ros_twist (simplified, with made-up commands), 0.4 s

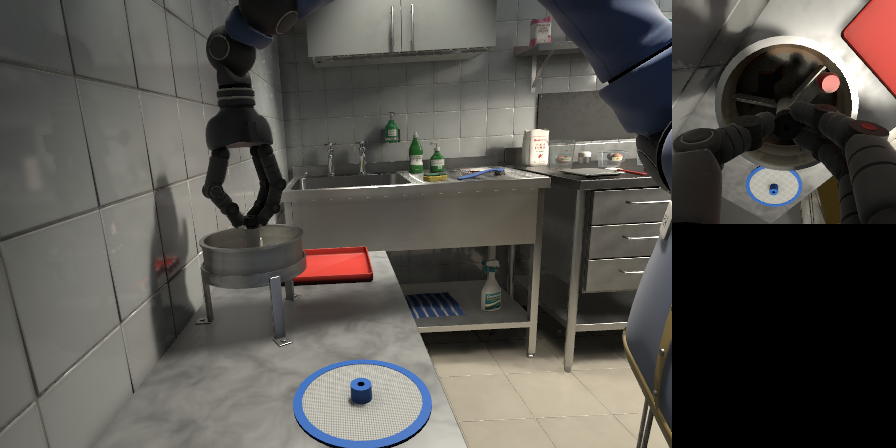R 761 6 1016, 1 0 -100, -49 -87 0, 15, tips 0 -20 176, 15 15 177, -15 21 178. Camera 345 583 1147, 39 -89 -22, -92 -39 -5

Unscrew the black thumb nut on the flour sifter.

twist: {linear: {x: -0.005, y: 0.001, z: 0.001}, angular: {x: -0.01, y: 0.01, z: 1.81}}
gripper: {position: 0.001}
thumb: {thumb_x: 0.000, thumb_y: 0.000, thumb_z: 0.000}
index: {index_x: 0.000, index_y: 0.000, index_z: 0.000}
middle: {middle_x: 0.000, middle_y: 0.000, middle_z: 0.000}
